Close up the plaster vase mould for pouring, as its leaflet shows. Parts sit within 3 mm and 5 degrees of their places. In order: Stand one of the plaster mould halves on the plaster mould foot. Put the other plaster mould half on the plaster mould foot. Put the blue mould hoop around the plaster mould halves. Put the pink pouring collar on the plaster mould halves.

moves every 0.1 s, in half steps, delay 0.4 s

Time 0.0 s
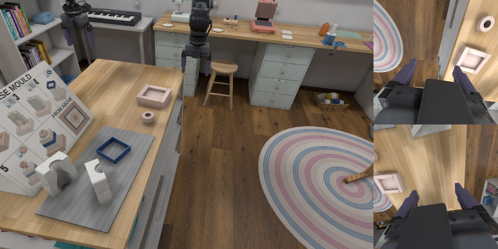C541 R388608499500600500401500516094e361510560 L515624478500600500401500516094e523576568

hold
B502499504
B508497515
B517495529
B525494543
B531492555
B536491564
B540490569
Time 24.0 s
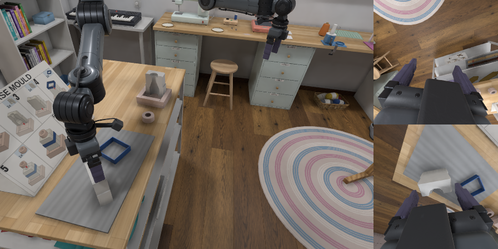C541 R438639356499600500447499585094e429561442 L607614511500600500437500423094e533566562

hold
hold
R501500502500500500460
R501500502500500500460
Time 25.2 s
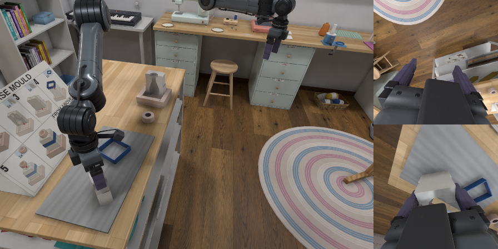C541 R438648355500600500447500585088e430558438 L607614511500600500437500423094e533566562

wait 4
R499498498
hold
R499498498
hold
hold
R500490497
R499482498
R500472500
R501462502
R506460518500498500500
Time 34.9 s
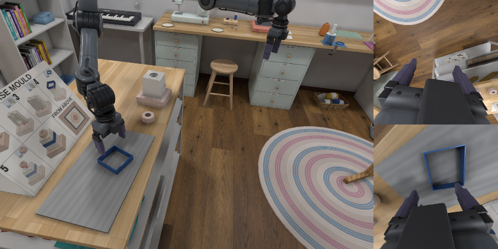C541 R437662401500600500448500415094e410577479 L607614511500600500437500423094e533566562

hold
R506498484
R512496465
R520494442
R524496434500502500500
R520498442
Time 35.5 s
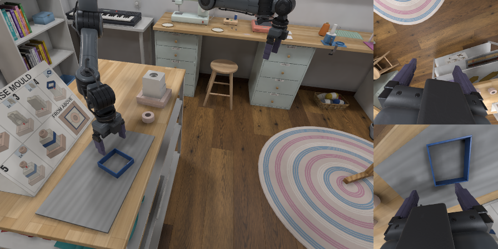C541 R437662400500600500448500415094e410577479 L607614511500600500437500423094e533566562

R512498462
R506500484
hold
hold
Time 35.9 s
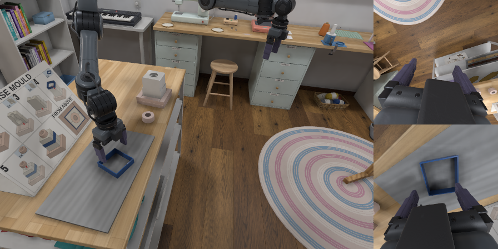C541 R441661389500600500447500415094e414575468 L607614511500600500437500423094e533566562

hold
hold
hold
hold
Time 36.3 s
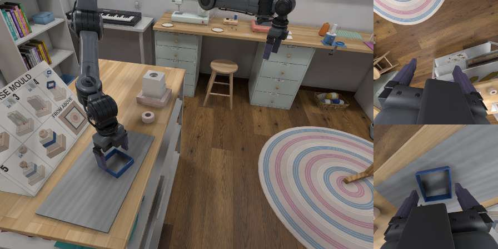C541 R442661384500600500447500415094e415573462 L607614511500600500437500423094e533566562

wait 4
R498518501
R500534503
R501538502
R500530497
R500518497
hold
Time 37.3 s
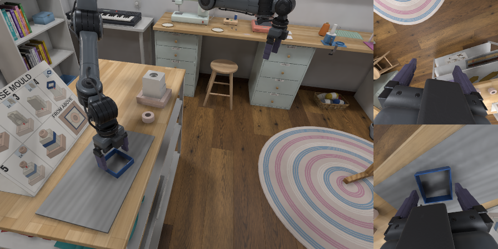C541 R442664385500600501447500415094e415573461 L607614511500600500437500423094e533566562

hold
R500500500497500500460
R500500500500500500460
R500500503500500500460
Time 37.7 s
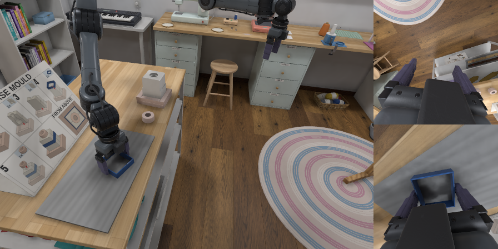C541 R442669384500600501447500415094e416571458 L607614511500600500437500423094e533566562

hold
R498500501500500500490
R500500500500500500490
R502500499500500500490
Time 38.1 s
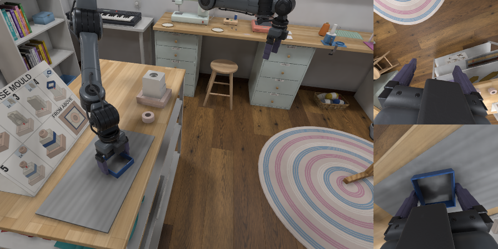C541 R442669385500600500447500415089e416571458 L607614511500600500437500423094e533566562

R500500500
hold
hold
hold
hold
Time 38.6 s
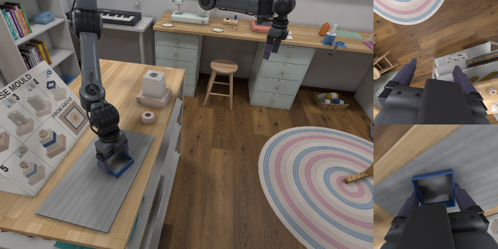C541 R442669385500600500447500415086e416571458 L607614511500600500437500423094e533566562

R500494500
R500484500
R500474500
R502466503
R507458520
R510456542500498500500
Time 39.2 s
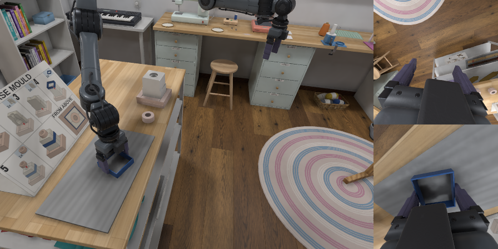C541 R442669385500600500447500415086e416572459 L607614511500600500437500423094e533566562

R516460574500496500500
R523462601500494500500
R527464616503492500500
R527466621503490500500
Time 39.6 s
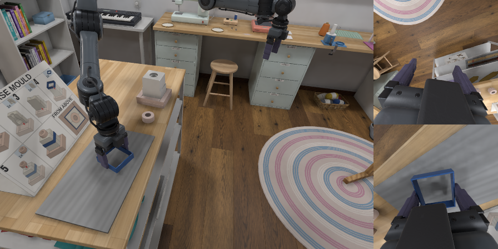C541 R443661386500600500447500415086e415574464 L607614511500600500437500423094e533566562

R529464619500490500500
R529462619500490500500
R528458618503490500500
R528454615502490499500
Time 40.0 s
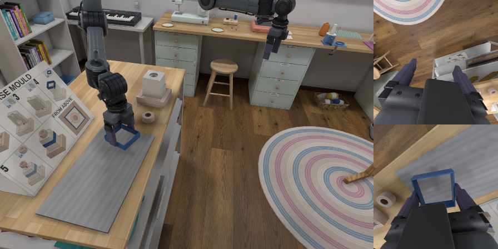C541 R447652406500600499451500413086e413578486 L607614511500600500437500423094e533566562

R528456615502490499500
R526460619503490500500
R527466621500490500500
R527474621500490500500
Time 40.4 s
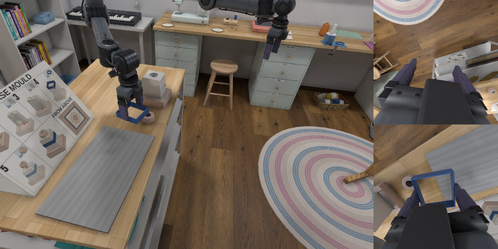C541 R453644432500600499457499410086e408577507 L607614511500600500437500423094e533566562

R527484623502490499500
R530492624502490499500e437488449
R526500619503490500500e457496430
R520504604503492500500e478500427
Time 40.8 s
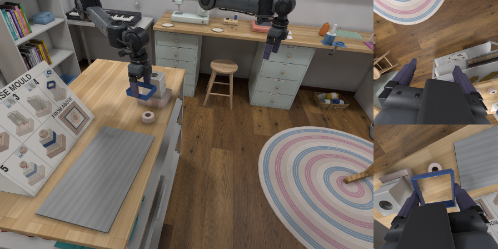C541 R459634458500600499464499407086e395571518 L607614511500600500437500423094e533566562

R513508577
R507510547502498499500
R505508524502498499500
hold
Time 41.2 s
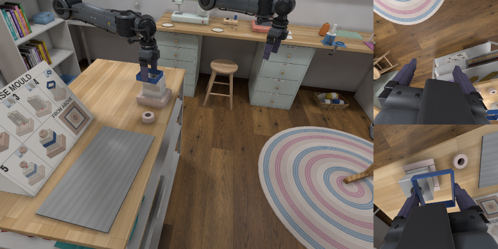C541 R465632484500600499471499404086e380569505 L607614511500600500437500423094e533566562

R500500500
hold
hold
R500500500
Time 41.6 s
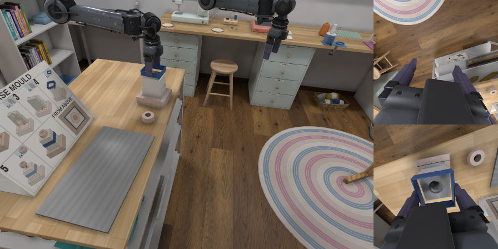C541 R467633496500600499473500404086e379569495 L607614511500600500437500423094e533566562

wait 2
R501502502497500502500
R501506502492500503500
R500506500491500501500
R497506500494500502500
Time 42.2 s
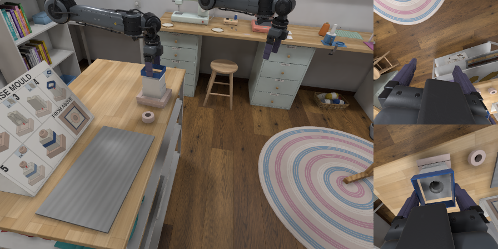C541 R467633496500600500473500404086e379569496 L607614511500600500437500423094e533566562

R498508501497500502500
R501508502
R500506497
R497504495
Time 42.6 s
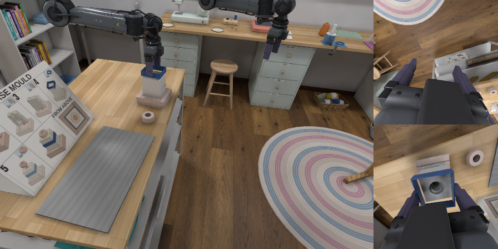C541 R467634496499600495473495404086e380570488 L607614511500600500437500423094e533566562

R497504495502500499500
R500508497503500498500
R502512499508500497500
R500514500510500497500
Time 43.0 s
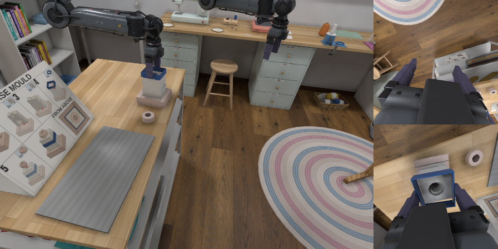C541 R467636496498600494473493404086e381570485 L607614511500600500437500423094e533566562

R500510503
hold
hold
hold
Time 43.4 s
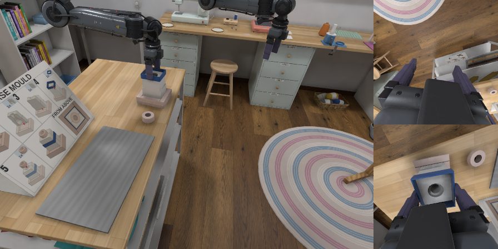C541 R467638495499600497473497404086e380569488 L607614511500600500437500423094e533566562

R500516500
R500532500
R500542500
R500544500
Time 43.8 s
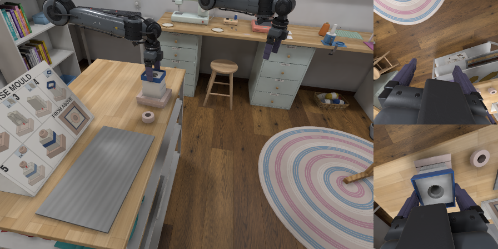C541 R467639495500600500473500404086e380569491 L607614511500600500437500423094e533566562

R500536500
R500524500
R500512500
hold
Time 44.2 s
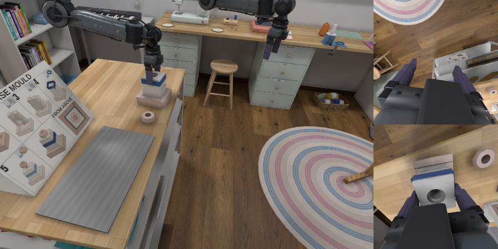C541 R467645496500600500473500404086e381570486 L607614511500600500437500423094e533566562

hold
R498504501500500500510
hold
hold
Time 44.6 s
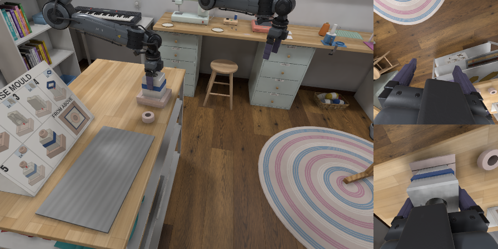C541 R467651495500600500473500404086e383570482 L607614511500600500437500423094e533566562

hold
hold
hold
R500498497
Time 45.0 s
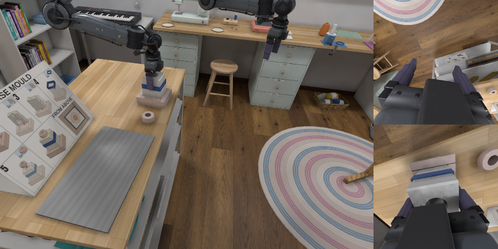C541 R467651496500600500473500404086e383570482 L607614511500600500437500423094e533566562

hold
hold
hold
R500490500
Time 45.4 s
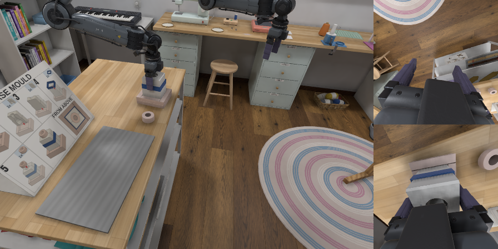C541 R467651496500600500473500404094e383570482 L607614511500600500437500423094e533566562

R500480500
R500468503
R501456502
R500450500
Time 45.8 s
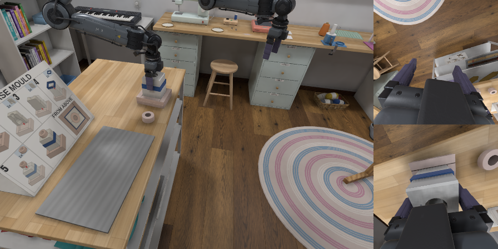C541 R467651495500600500473500404094e383570482 L607614511500600500437500423094e533566562

R499448496
R499456481
R495468459500498500500
R491478425500496500500
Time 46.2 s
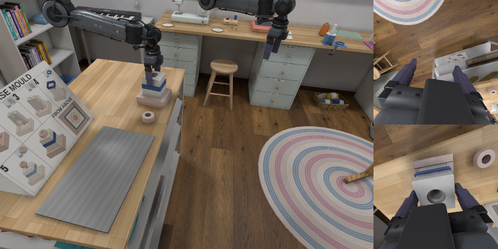C541 R467643496500600500473500404094e381570487 L607614511500600500437500423094e533566562

R487488399498496501500
R486512392498494501500
R489536395498492501500
R496562405498492501500
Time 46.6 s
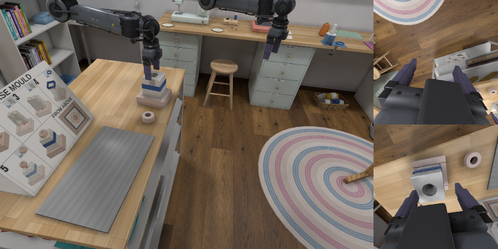C541 R466634489501600500474501403094e379569500 L607614511500600500437500423094e533566562

R502584417498492501500
R502592434499492498500
R501586450499496498500
R499564471
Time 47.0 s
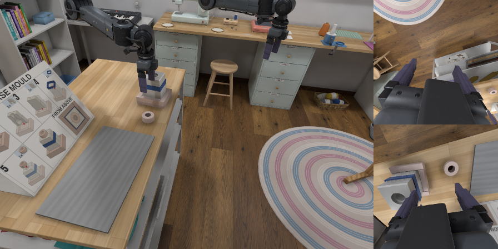C541 R463639466500600500479500402094e389571513 L607614511500600500437500423094e533566562

R501540487
R500520497500498500500
R500506500
hold
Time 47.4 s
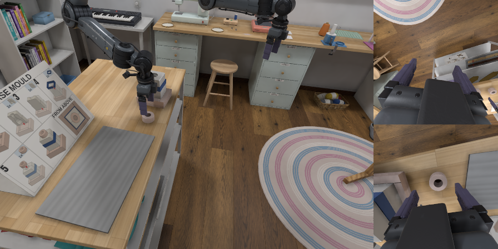C541 R463658453500600500483500401094e392574497 L607614511500600500437500423094e533566562

hold
hold
hold
hold
R502518499
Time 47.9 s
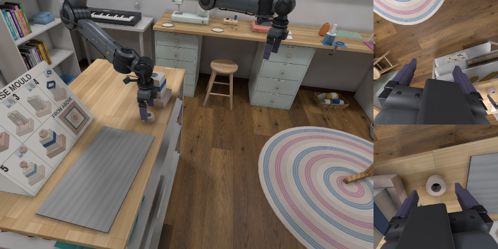C541 R463662452500600500484500401094e392575493 L607614511500600500437500423094e533566562

R503536498499500498500
R502540496
R499534498
R498520501
R500506500
hold
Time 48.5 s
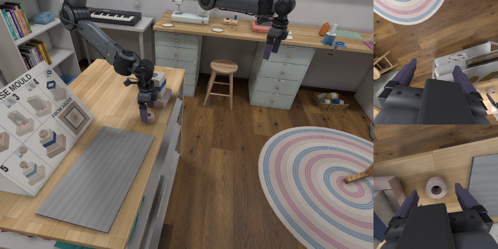C541 R464666452500600500484500401094e393575490 L607614511500600500437500423094e533566562

R500500500500500500460
R500500500500500500460
R500500500500500500460
hold
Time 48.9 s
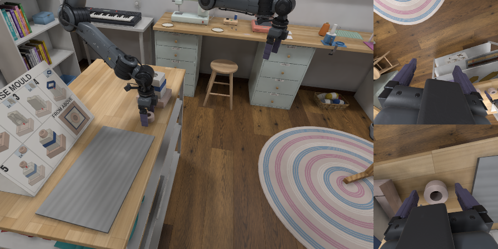C541 R464670452500600500484500401094e393575488 L607614511500600500437500423094e533566562

hold
R500500500500500500460
R500500500500500500460
R500500500500500500490
R500500500500500500490
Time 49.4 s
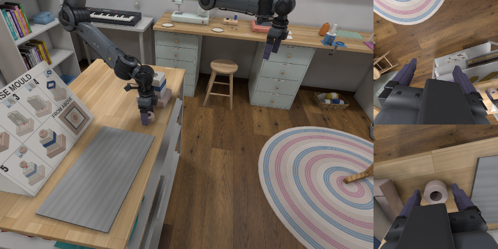C541 R464670452500600500484500401073e393575487 L607614511500600500437500423094e533566562

R500500500500500500490
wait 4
R501492502
R501484502
R500474500
R500464500
R500450510
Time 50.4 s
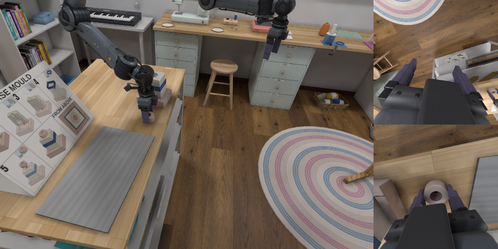C541 R464670452500600500484500401055e393575487 L607614511500600500437500423094e533566562

R501438526
R502426550
R503416569
R503412576
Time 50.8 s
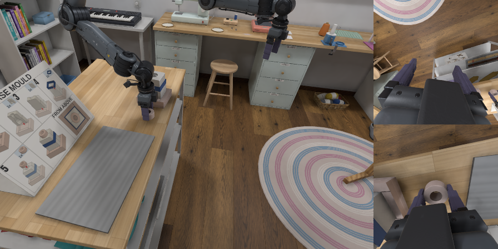C541 R464665452500600500484500401055e392574490 L607614511500600500437500423094e533566562

R504412578
R505424583
R507444589
R509472592
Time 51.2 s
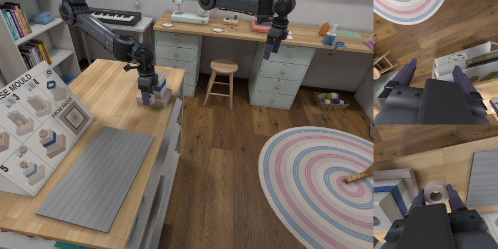C541 R464649462501600499484499401055e389573502 L607614511500600500437500423094e533566562

R510496589
R509508567
R505512541
R502508520
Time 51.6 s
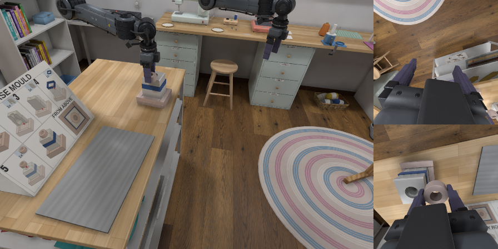C541 R465632480500600499484499401055e382569509 L607614511500600500437500423094e533566562

hold
hold
hold
hold
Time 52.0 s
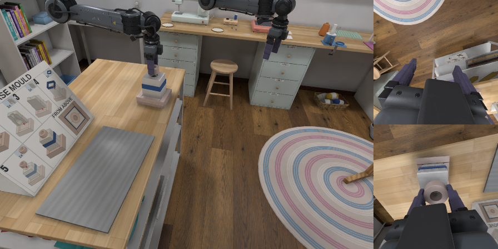C541 R467632495500600499484499401055e379569497 L607614511500600500437500423094e533566562

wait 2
R500502500501500504500
R499504498501500509500e522510531
R500506500502500513500
R500506500502502516500
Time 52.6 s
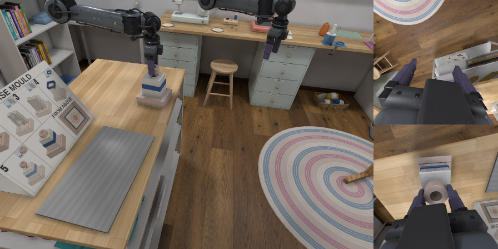C541 R467633496500600500484500401055e379569497 L607614511500600500437500423094e533566562

R500506500502502513500
R498504501501500509500
R498506501
R502508499
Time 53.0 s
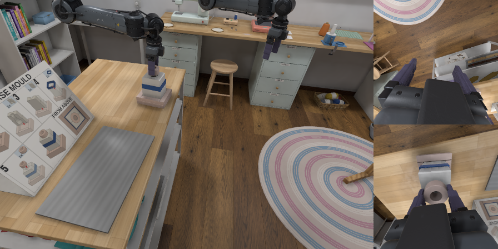C541 R467634495493600501484500401055e383570502 L607614511500600500437500423094e533566562

R505504497
R507502500500500500500
R506500501499500498500
R503502500499500496500
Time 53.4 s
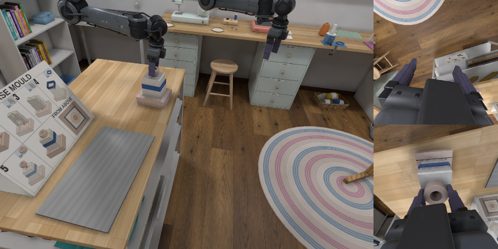C541 R467635496487599502484500401055e387572505 L607614511500600500437500423094e533566562

R502504499499500488500
R500504500498500484500
R497506500496500484500
R497508500498500487500
